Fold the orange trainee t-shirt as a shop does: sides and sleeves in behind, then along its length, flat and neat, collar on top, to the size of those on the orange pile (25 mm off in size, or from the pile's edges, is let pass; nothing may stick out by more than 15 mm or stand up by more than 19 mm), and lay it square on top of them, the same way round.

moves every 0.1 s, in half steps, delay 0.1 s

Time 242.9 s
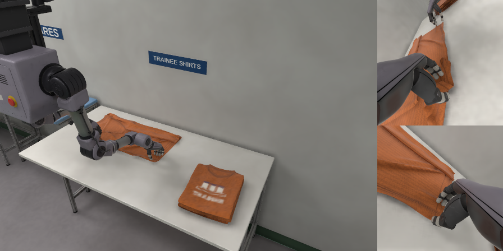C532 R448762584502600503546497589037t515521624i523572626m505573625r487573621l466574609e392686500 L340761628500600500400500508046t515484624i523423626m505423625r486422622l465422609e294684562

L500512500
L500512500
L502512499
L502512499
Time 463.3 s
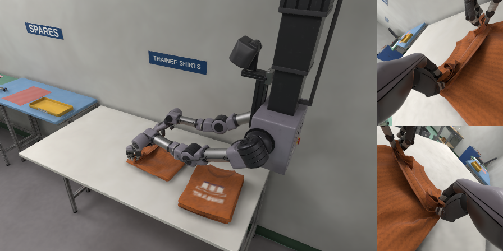C532 R454756619498600502400498508000t515544622i522559626m505560625r489553622l470555609e548702577 L425756569498600501556502417000t515456622i521442625m505442625r489448622l471447609e508702508

R524500486 L524502486 B514500500
R522498487 L522500487 B514500500
R524500486 L524500486 B515500500
R528502484 L529502483 B516500500
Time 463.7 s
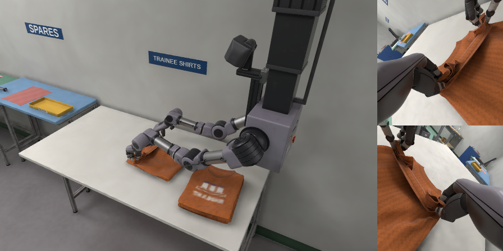C532 R454756619498600502400498508000t515544622i521559626m505560625r489553622l470555609e547710576 L425756569498600501556502417000t515456622i521442625m505442625r489448622l471447609e508710509

R528502484 L528500484 B516500500
R528500484 L526500485 B516500500
R528500484 L528500484 B516500500
R526500485 L526500485 B515500500
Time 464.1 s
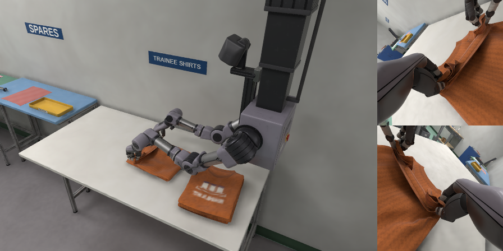C532 R454756619498600502400498508000t515544622i521559626m505560625r489553622l470555609e546716575 L425756569498600501556502417000t515456622i521442625m505442625r489448622l471447609e509717511

R524500486 L524500486 B514500500
R523502489 L522502487 B513500500
R522502490 L521502488 B512500500
R517500490 L517500490 B510500500
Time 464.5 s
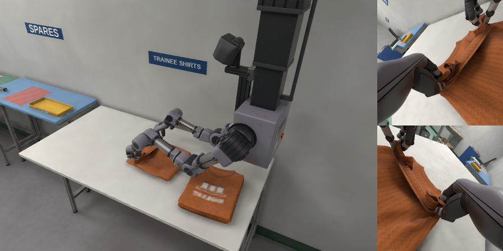C532 R454756619498600501400498508000t515544622i521559626m505560625r489553622l470555609e545720574 L425756569498600501556502417000t515456622i521442625m505442625r489448622l471447609e508721513

R514500492 L514500492 B509500500
R510500494 L510500494 B507500500
R507500496 L509500495 B505500500
R505500497
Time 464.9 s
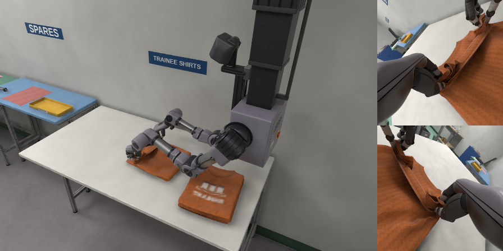C532 R454756619498600502400498508000t515544622i522559626m505560625r489553622l470555609e543722574 L424756569498600501556502417000t515456622i521442625m505442625r489448622l471447609e508722514

hold
hold
hold
L499500498
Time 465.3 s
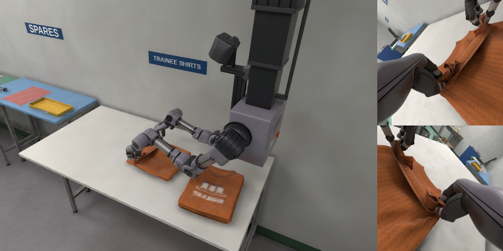C532 R454756619499600501400498508000t515544622i522559626m505560625r489553622l470555609e544722574 L425756569498600501556502417000t515456622i521442625m505442625r489448622l471447609e508722514

R500500500
hold
hold
hold
R498500501497500495500 L498500501497500495500
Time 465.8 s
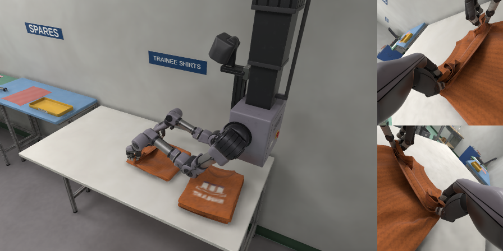C532 R454756619499600501400498508000t515544622i521559626m505560625r489553622l470555609e544722574 L425756569498600501556502417000t515456622i521442625m505442625r489448622l471447609e508723514

R495502503494502490500 L495502503494498490500
R492500507492504486500 L491500505492496486500
R492500507491504484500 L491500505491496484500
R491502505490504483500 L493502504490496483500
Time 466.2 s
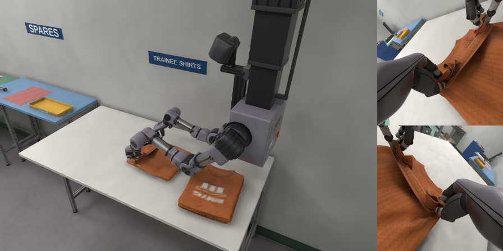C532 R453756619506600496401507510000t515544622i521559626m505560625r489553622l470555609e539718578 L424756569506600497557494418000t515457622i521442625m505442625r489448622l471447609e503718515

R491504505489504481500 L490504503486496480500
R491502508488504479500 L489502504486496480500r500501500
R491502508489504477500 L490502506488496479500
R490502506490504478500 L490502506488496479500
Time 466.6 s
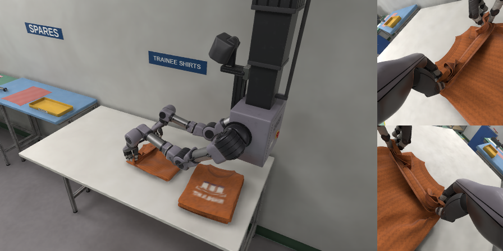C532 R452757620521597487403523511000t515544622i521559626m505560625r489553622l470555609e532708584 L423757570521597488557478421000t515457622i521442625m505442625r489448622l471447609e494709518

R491502505491504480500 L489502504486496480500
R492502507491502480500 L490502503487496482500
R492502507490502483500 L491502505489498485500
R493502504494502490500t504524488 L493502504491498489500
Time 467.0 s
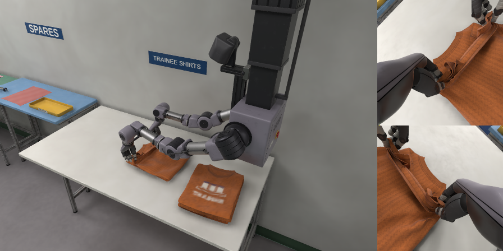C532 R451757621536591480408538511000t515544622i521559626m505560625r489553622l470555609e524692592 L421757570535591479555462426000t515457622i521442625m505442625r489449622l471447609e484693522

R498502501498502492500 L498500501495498491500
R502502499 L501502497e483450507
Rr500499500l500499500 L501502497
Ri499482493
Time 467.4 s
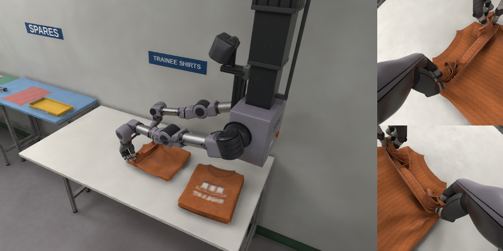C532 R450757621540589477410543511000t515544622i521559626m505560625r489553622l470555609e521683594 L421757571540589477554457427000t515457622i521442625m505442625r489449622l471447609e479681524

L500500500498500501500
hold
L500500500
hold
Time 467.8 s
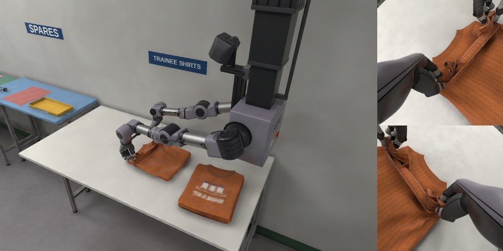C532 R450758621540589477410543511000t515544622i521558626m505560625r489553622l471554609e521684594 L421757571540589476554457428000t515457622i521442625m505442625r489449622l471447609e479681524

hold
hold
R499500503 L498502501
L496502500501498502500e496490500
R494500506502500503500 L490500503505500504500e497498499
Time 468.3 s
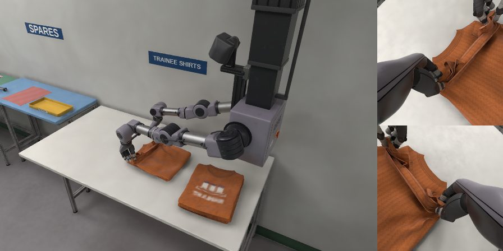C532 R450758622540589477410543511000t515544622i521558626m505560625r489553622l471554609e521682594 L420758571539589477554457428000t515457622i521442625m505442625r489449622l471447609e479680524

R491500505503500505500e509522495 L488500507504500507500e505514497
R491500505504500507500e516542491 L491502508504500507500e513532495
R493502504505500509500e515544489 L494502506505500509500t504476488e515548494
R493500504504500507500t503517493i499486495m500493498r500501500l500501500e510526494 L493502504504500507500t503483492i499513495m500507497r500498500l500499500e515536494
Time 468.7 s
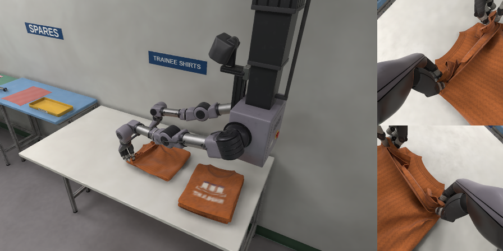C532 R448758623534592480408537513000t515544622i521558626m505560625r489553622l471554609e523689593 L418758572535592480556463426000t515457622i521442625m505442625r489449622l471447609e481686523

R495500503503500505500t501503499i500494498m500497499r500504500l499504500e507516496 L494500501503500505500t501497499i500505499m500502499r500495500l499496500e507522496
R493500504503500505500t500491501i500502499m500501500r499507499l498508500 L492498502503500505500t500509502i500497500m500497500r499493499l498493500
R495498503503500505500t500492502i500500499m500499500r500505500l499505500 L495498503503500505500t500508502i500499500m500499500r499494500l499495500
R495498503502500503500t500489501i500503500m500503500r499506500l499506500 L495500503503500505500t500512502i501494500m500495500r499493500l499494500
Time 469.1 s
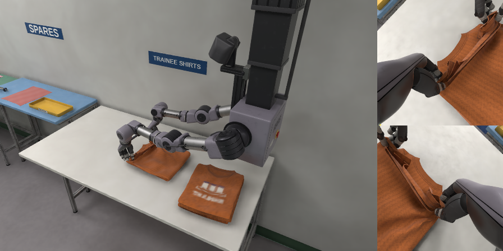C532 R447757624531593482407533514007t515537624i522559625m505559625r488558621l469560609e524692592 L417758573531593482558467426006t515463624i521441625m505441625r488442621l469441609e483691523

R495500503502500503500t500494501m500501500r500503500l500502500 L496498505503500505500t500505501i500498500m500499500r500497500l500498500
R493500504504500507500t500494500i500505500m500505500r500505500l499505500 L493500504503500505500t500505500i500496500m500496500r500496500l499495500
R495500503504500507500t500499500i500501500m500501500r500502500l500501500 L493502504503500505500t500501500i500499500m500499500r500499500l500498500
R493500504504500507500t500497500i500504500m500504500r500504500l499504500 L493500504504500507500t500504500i500496500m500496500r500495500l499495500
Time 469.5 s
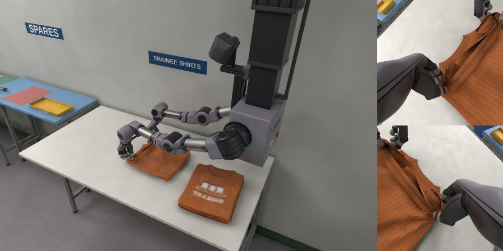C532 R446758624527595484405529514018t515530624i522563625m505563625r488563622l468564609e525694591 L415758574527595484559471425017t515469624i522438625m505438625r488438622l468436609e484692522

R488500507504500507500t500499500i500502500m500502500r500502500l500502500 L490498506504500507500t500501500i500498500m500499500r500498500l500499500
R488500507505500509500t500496500i500505500m500505500r500505500l499505500 L486500508505500509500t500504500i500495500m500496500r500495500l499496500
R486500508506500510500t500494500i501506500m500506500r499506500l499506500 L486500508506500510500t500506500i501494500m500494500r499494500l499494500
R486502508507500512500 L486502508507500512500m500494500
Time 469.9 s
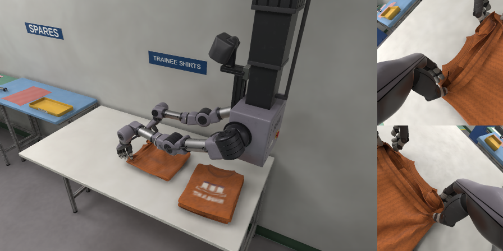C532 R443758626521597488404523515026t515527624i522567625m505567625r487568622l467569609e525695590 L412758575521597488561477424025t515473625i522433625m505433625r487432622l468432610e484694522

R484500509507500512500 L486502508507500512500
R484500509506500510500 L484500509507500512500
R483500510507500512500 L483498510507500512500
R484500509508500514500 L483500510507500512500
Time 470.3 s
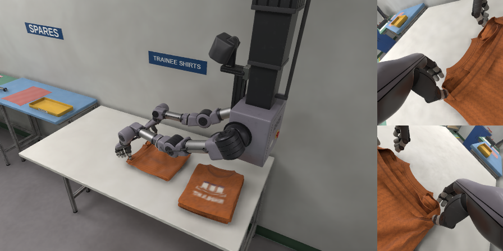C532 R439758628512599493402513516032t515523624i523570625m505570625r487571622l467571609e526697590 L409758578512599493562487423032t515477625i523430625m505430625r487429622l467429610e485696521

R484500509508500514500 L484502509508500514500
R486500508507500512500 L486500508507500512500
R486498508507500512500 L487498510507500512500
R488494507506500510500 L487492510507500512500
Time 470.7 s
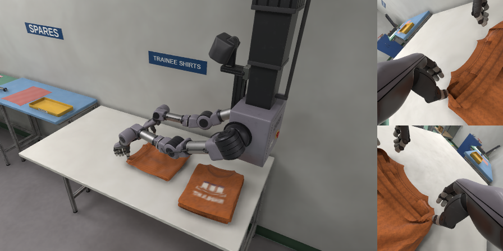C532 R435757630503600499401503517032t515523624i523570625m505570625r487571622l467571609e527699589 L405758580503600498563497422032t515477625i523430625m505430625r487429622l467429610e486698521

R491490505505500509500 L491490505505500509500
R493482504504500507500 L495482503503500505500
R495478503 L497478502502500503500
R497484502501500502500 L498484501
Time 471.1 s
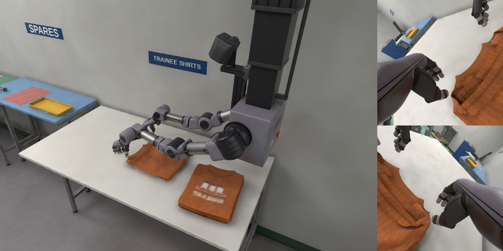C532 R434754631498600501401498517032t515523624i523570625m505570625r487571622l467571609e528701588 L403754581498600501563502422032t515477625i523430625m505430625r487429622l467429610e488700521

hold
L500500500
hold
R502500499t500501500i500499500m500499500r500499500l500499500 L500498500t500499500m500501500r500501500l500501500
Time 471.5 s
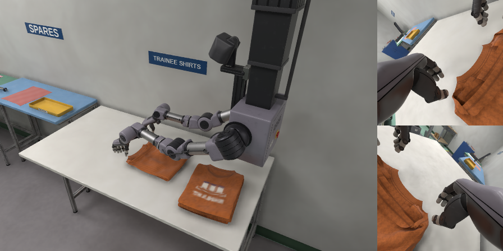C532 R434753632498600502401498517032t515523624i523570625m505570625r487571622l467571609e528701588 L403754581498600501563502422032t515477625i523430625m505430625r487429622l467429610e488700521

R504496495498496501500 L504496500500504500500i500501500
R507494492498492501500t500502500l500498500 L513494499500508500500t500498500
R511492491499490498500t500503500i500499500r500499500 L518492499500512500500t500496499i500500501r500501500l500501500
R514490488499488498500t501508499i500497500m500498500r500498500l500498500 L520490498500514500500t501492499i500502500m500502500r500502500l500502500
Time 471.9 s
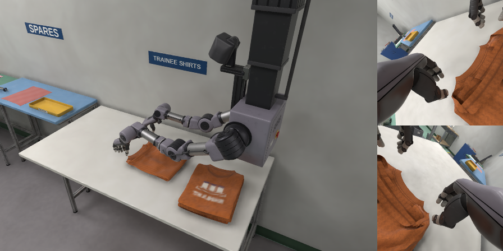C532 R435752630498600501401498512029t515525624i522569625m505569625r487570621l467570609e529703588 L406752581498600502559502419029t515475624i523430625m505431625r487430622l467430610e489703520

R514490485499486498500t500501500i500498500 L521488497499514498500t500499500i500502500
R516490484499484498500t500505499i500497500r500498500l500498500 L525490495499514498500t500496499i500503499r500502500l500502500
R518490483499484498500t500498500i500499500r500499500 L528490496499516498500t500502500i500501500m500501500
R519492482499484498500t500502500i500499500r500498500l500498500 L528492496499518498500t500498500i500501500r500502500l500502500
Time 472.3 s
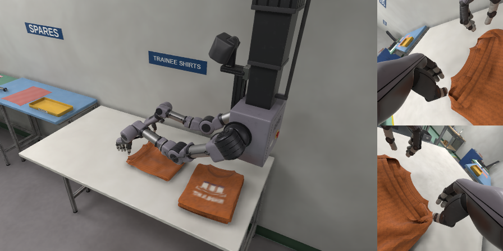C532 R439750627499600500400499500022t515530624i522566625m505567625r487567621l468568609e531706586 L411750580498600501549502413023t515470624i522433625m505433625r487432621l467432610e492707519

R518496480499482498500t501507498i500496499m500498499 L529494495499518498500t501492498i500504499m500502499
R519496477499482498500t500500501i500498500m500497500r500498500l500498500 L530496492499518498500t500500501i500502500m500503500r500502500l500502500
R524500477499482498500t500502500i500498500m500499500 L532500491499518498500t500499500m500501500
R524500474499480498500t499496502i500501501 L533502490499518498500t500495499i500503500m500502500r500502500l500502500
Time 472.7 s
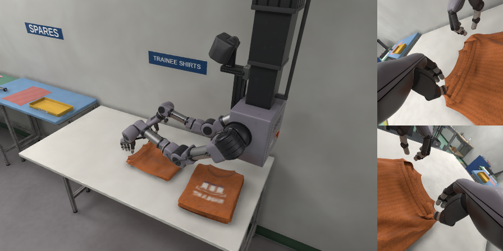C532 R443749622500600500401500487019t515531624i522564625m505565625r488565621l468566609e534710584 L417749578499600501537501407019t515468624i522435625m505435625r488435621l468434610e495710518

R526504473498480497500t500499500r500499500l500499500 L535504489498518497500t500502500i500501500m500501500r500501500
R526506473498482497500t500505499i500497500m500498500r500499500l500499500 L535506489498518497500t500498500i500501500r500501500
R527508471497482499500t500500499i500499500r500499500 L535508489499518498500t499505502l500501500
R527508471497482499500t500499500i500499499m500499500r500499500l500499500 L536510486499516498500t499500500r500501500l500501500
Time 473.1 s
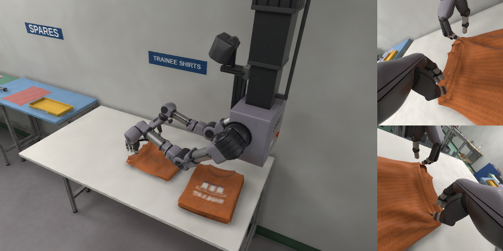C532 R449750616501600499404500473015t515533624i522563625m505564625r488564621l468565609e537714582 L425750576500600500524500403016t515467624i522436625m505436625r488436621l468435610e499715516

R526512473499482498500t500498501i500499500r500499500 L534510487499514498500t500493498i500504499m500502499
R523512475499484498500i500499500m500499500r500499500l500499500 L531512489499514498500t500501500i500501500m500502500r500501500l500501500
R520512479498486497500t500502500i500499500m500499500r500499500l500499500 L527514491498512497500t501498500m500501500r500501500
R518516480498488497500t501508498i500496499m500497500r500499500l500498500 L524518490498510497500t500504502l500501500
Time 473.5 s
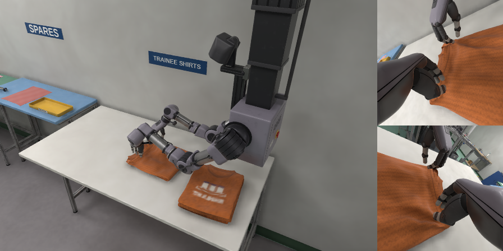C532 R454753610502600499408501461017t515531624i522562625m505564625r488563621l468564609e540718579 L432753573502600499514498401014t515466624i522438625m505437625r488437621l468436609e502718515

R515522482496490498500t500501500i500499500r500499500 L521522492501506497500t500501500r500501500
R514526485496492498500t500502499i500499500m500500499r500499500 L519530493500504496500t500495499i500503500m500501500r500501500l500501500
R513530490499494498500t499497501i500501501m500499500 L515532494498504497500t500501500i500499500m500499500
R506528494499496498500 L508530498t500496499i500501500m500501500
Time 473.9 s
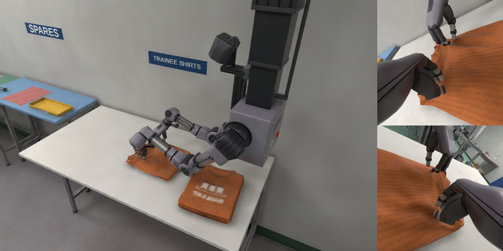C532 R457758607504600497410502456012t515534624i522561625m505562624r488562621l469563609e542720578 L436759571504600498510498401011t515464624i522439625m505438625r488438621l469437609e505721513

R496522500500498500500m500499501 L497522502t500503501
R490514506 L490514506501500502500
R490508506501500502500 L489506504t500503501
hold
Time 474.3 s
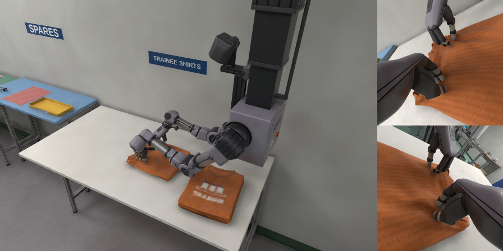C532 R456762607504600497411502455014t515533624i522561626m505561625r488562621l469563609e541719579 L435762572503600498510498400013t515467624i522439625m505438625r488438621l469437609e504720513

hold
R502500499
hold
R498498501 L498500504
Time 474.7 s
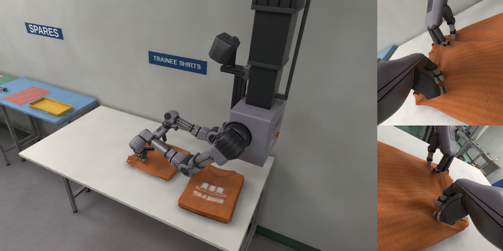C532 R456762607503600497411502455014t515533624i522561626m505561625r488562621l469563609e541719579 L435762572503600498510498400014t515467624i522439625m505438625r488438621l469437609e504720513

R493496504503500501500 L494498506500502500500
R488494507 L489498509501502502500
R484496509501500502500 L483498510
R483500510502500503500 L483500510501500502500
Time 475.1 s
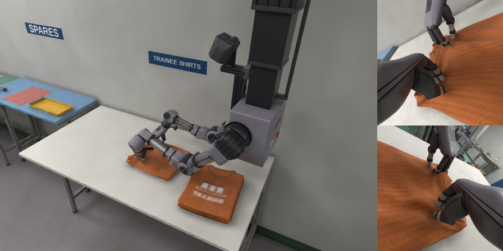C532 R454761609503600499411502455014t515533624i522561626m505561625r488562621l469563609e540718580 L433762574502600499509498400014t515467624i522439625m505438625r488438621l469437609e502718514

R479502512 L483500510502500503500
R479502512501500502500 L481500511
R477500516502500503500 L477500511502500503500
R477500516502500503500 L476498514
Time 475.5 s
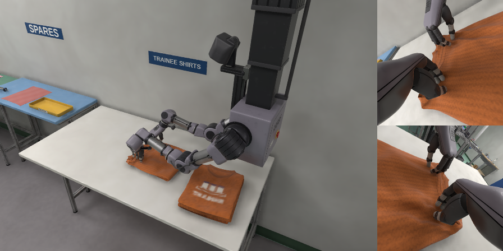C532 R449761612501600500411501455014t515533624i522561626m505561625r488562621l469563609e537714583 L428762576500600500509500400014t515467624i522439625m505438625r488438621l469437609e498715515

R477500516502502503500 L476498514502498503500
R477500516503504505500 L474498515503498505500
R475498517 L473498513503498505500
R474498515503502505500 L475498512503498505500
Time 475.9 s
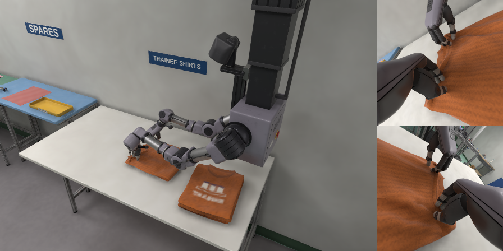C532 R444761615498600501410499456014t515533624i522561626m505561625r488562621l469563609e533709586 L423762579498600501510502400014t515467624i522439625m505438625r488438621l469437609e494710516

R475498517503502505500 L474498515503498505500
R476500514503502505500 L476500514503500505500
R476498514501502506500 L475498512503500505500
R478498513502504508500 L477498511503498505500
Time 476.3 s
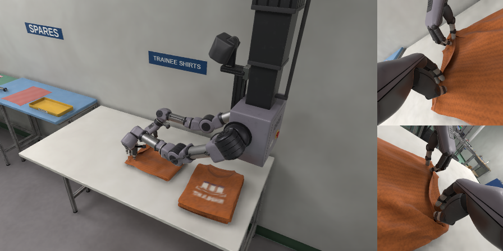C532 R438761618495600503410496457014t515533624i522561626m505561625r488562621l469563609e530703589 L417761582494600503510504401014t515467624i522439625m505438625r488438621l469437609e489705518

R480498514504504507500 L479498512503496505500
R485496511503504505500 L484496509504498507500
R485492511503504505500 L483494507504498507500
R489492509503504505500 L485492506503496505500
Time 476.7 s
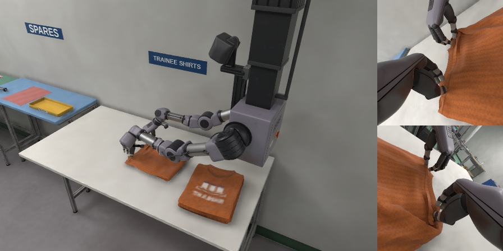C532 R434760621490599506409493460014t515533624i522561626m505561625r488562621l469563609e528700591 L413761585490599506512507401014t515467624i522439625m505438625r488438621l469437609e487701519

R491490508503504505500 L489488504505496504500
R492490507503504505500 L493488504505496504500
R494490506503504505500 L495492503502496503500
R498492504 L495494503
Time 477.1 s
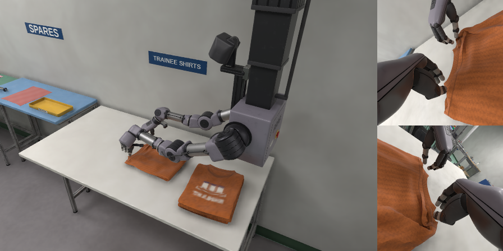C532 R432758623487599508408491463014t515533624i522561626m505561625r488562621l469563609e529701590 L411758586487599508515510402014t515467624i522439625m505438625r488438621l469437609e487702519

hold
R498500501
R500502500
hold
